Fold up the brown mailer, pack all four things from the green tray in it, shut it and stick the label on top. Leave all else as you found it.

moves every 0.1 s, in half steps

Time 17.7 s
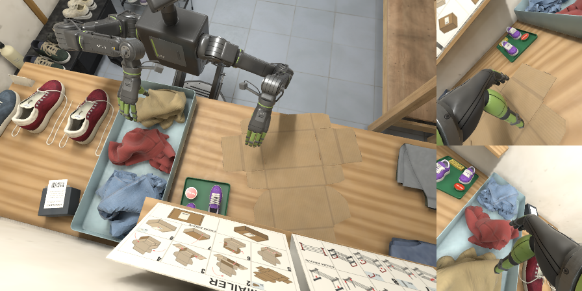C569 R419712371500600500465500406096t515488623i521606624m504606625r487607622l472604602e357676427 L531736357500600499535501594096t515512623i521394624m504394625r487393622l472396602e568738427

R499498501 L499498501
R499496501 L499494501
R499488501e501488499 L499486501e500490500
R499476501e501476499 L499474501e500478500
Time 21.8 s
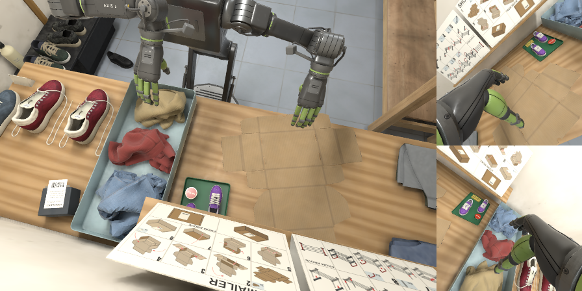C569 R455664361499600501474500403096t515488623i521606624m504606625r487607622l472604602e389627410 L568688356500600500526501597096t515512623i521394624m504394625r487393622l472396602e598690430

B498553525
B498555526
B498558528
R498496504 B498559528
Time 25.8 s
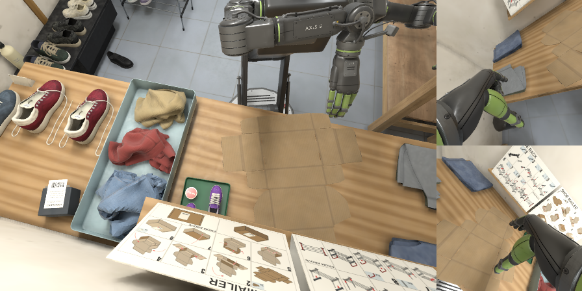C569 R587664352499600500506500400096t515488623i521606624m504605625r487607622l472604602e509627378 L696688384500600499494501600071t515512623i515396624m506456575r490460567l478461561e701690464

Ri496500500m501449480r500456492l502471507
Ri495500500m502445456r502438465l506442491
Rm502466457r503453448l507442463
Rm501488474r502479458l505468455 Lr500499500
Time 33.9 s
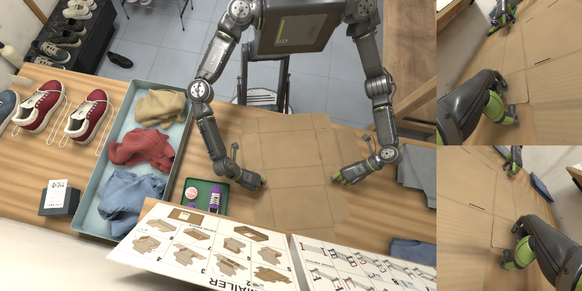C569 R532770310510599497596490473027t516517606i516576607m506544574r490541566l479539560e479700381 L628768315491599496591510541028t516483607i516424607m506456574r490460566l478461560e661717399

L489498502
Rt501501500 Lt500499499
hold
hold
R504490502 L494492502t501498499
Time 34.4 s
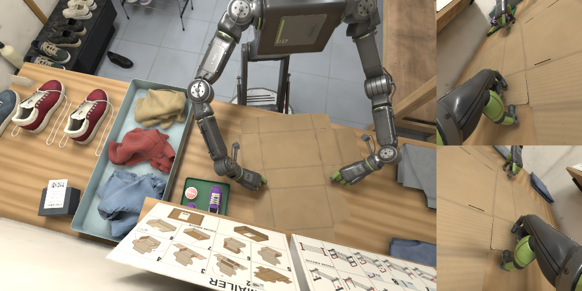C569 R533769310510599497596490473028t516516607i516576607m506544574r490541566l479539560e479700381 L628767316491600496591510541028t515484607i516424607m506456574r490460566l478461560e660717399

R505482503t501502499 L493482501
R508470503 L493470501
R512460505 L487460501
R518452505 L482452500t501498499
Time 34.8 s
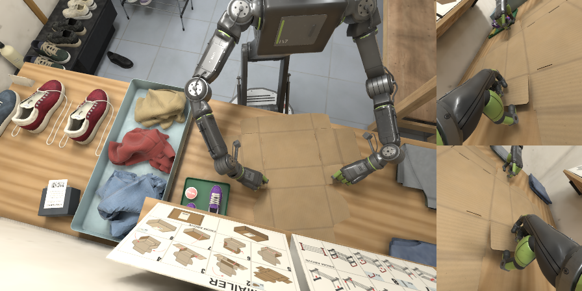C569 R534763310510599497596490473028t515516607i516576607m506544574r490541566l479539560e477698382 L627761315491599496591510541028t515484607i516424607m506456574r490460566l478461560e662716399

R527448506t502503498 L473446500
R538450507 L463450498
R545456508 L455456497
R550468509 L449466497t501498499
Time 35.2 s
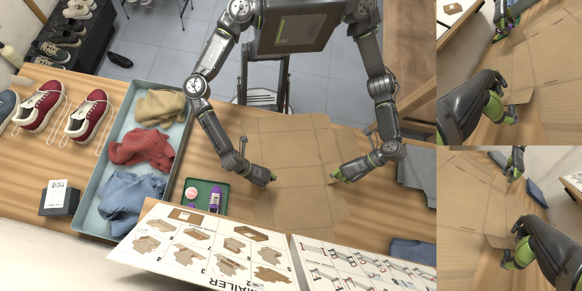C569 R541753310510599497596489473025t516519606i516576607m506544574r490541566l479539560e476694380 L620751315491599495591510541028t516483606i516424607m506456574r490460566l478461560e661714397

R555476508501498499500 L444476497
R560492508501494499500t502499500e529494482 L439490498t501498499
R562506509501488499500 L435506496500498503500
R562524512500480497500t502497501 L437526495500496503500
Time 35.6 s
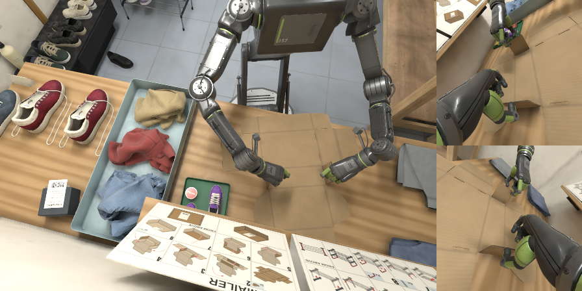C569 R552749311511599497597489477024t516521605i516576607m506544574r490541566l479539560e482692376 L609747314490599495590511542024t517479605i516424607m506456574r490460566l478461560e657714394

R559540512500474497500 L442544495500494503500t500502501
R553538509499470496500t500497501 L449542497498494504500t500502501
R545538511497468497500 L459540502497494503500t499502500
R532542512497474497500t499499500 L471548504499494501500t499502500m500501501
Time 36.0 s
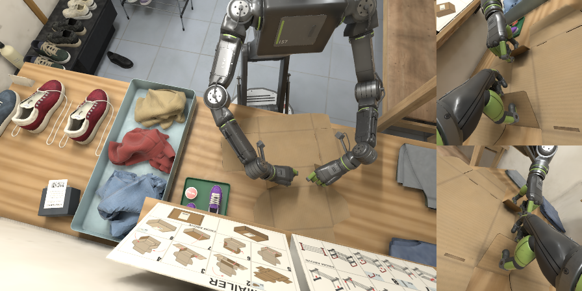C569 R564759314514599500599486501028t518516607i516576607m506544574r490541566l479539560e495698373 L597758313489599494588513546027t517482606i516424607m506456574r490460566l478461560e650718394

R521544508499482499500 L481548503499496501500
R512538505500490500500t499500500 L487536501
R508526503 L493524501t500501500
R503512503t499500500 L497512503
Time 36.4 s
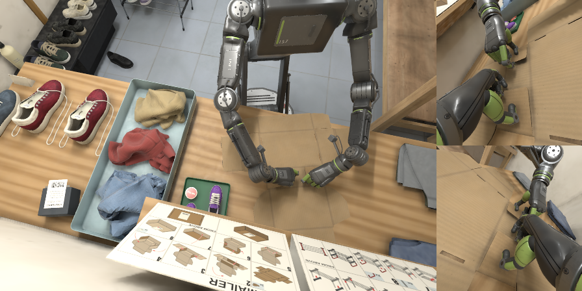C569 R567767314514599501599486508028t517517607i516576607m506544574r490541566l479539560e504701373 L595765313488599494587513547027t516482606i516424607m506457575r490460566l478461560e647721395

R499498501 L500498503
R494474502 L503476503e512490495
R490448501t499500500 L508450501
R482426500500506500500e453464499 L517426501
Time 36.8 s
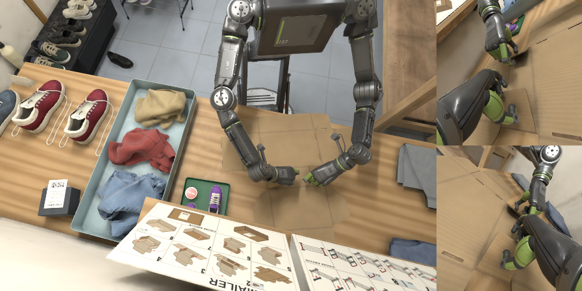C569 R565760314514599501599486507028t516517607i516576607m506544574r490541566l479539560e501700373 L596758313488599494587513547027t516483606i516424607m506457575r490460566l478461560e649720395

R473414500500514500500e441456499 L525414504500502500500
R456414499500520500500 L542412508500504500500
R442424498501522501500t501500500 L556422509501504499500
R437444495501520501500 L562442507501504499500
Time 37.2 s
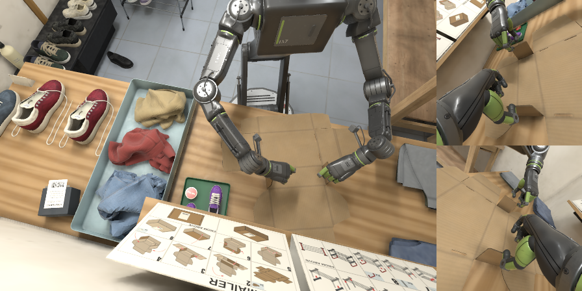C569 R555743313513599499599487492028t516517607i516576607m506544574r490541566l479539560e486691374 L606741314489599494589513545027t516483606i516424607m506457575r490460566l478461560e657714394

R442462495501516501500 L556462506501504499500
R463480498 L537482505
R487492501500502500500 L513492502
hold
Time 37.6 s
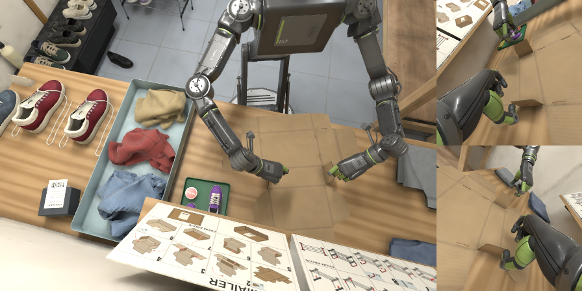C569 R548740312512599499598488487028t516517607i516576607m506544574r490541566l479539560e480688377 L612738314489599495589512543027t516483606i516424607m506457575r490460566l478461560e661711394

hold
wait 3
L500500503
hold
hold
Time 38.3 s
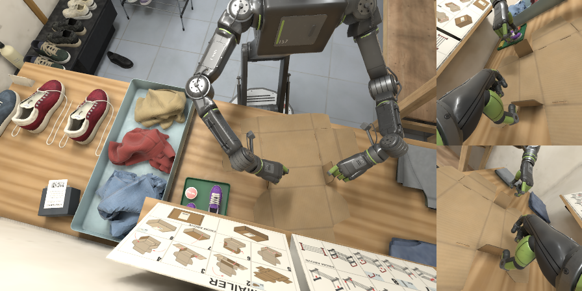C569 R549740312512599499598488487028t516517607i516576607m506544574r490541566l479539560e480688377 L612738314489599495589512543027t516483606i516424607m506457575r490460566l478461560e661711394

hold
R471498512 L524498518500504500500
R442502525e454496527 L553500536500508500500
R420506536499500501500 L572504548500510500500
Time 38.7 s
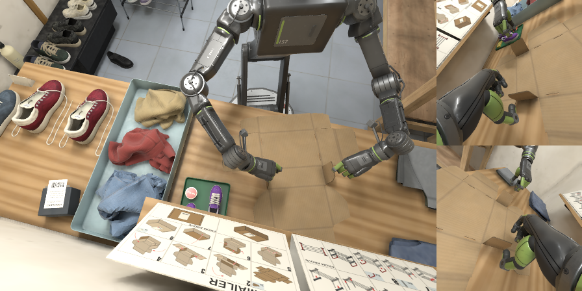C569 R540741315512599498598488487028t516517607i516576607m506544574r490541566l479539560e474688379 L620739319489599495591512540027t516483606i516424607m506457575r490460566l478461560e665711397

R412512543 L580510557500512500500
R409520545501500501500 L583518560500514500500
R412526548 L580526560501514499500
R418534549501498501500 L571532562501512499500
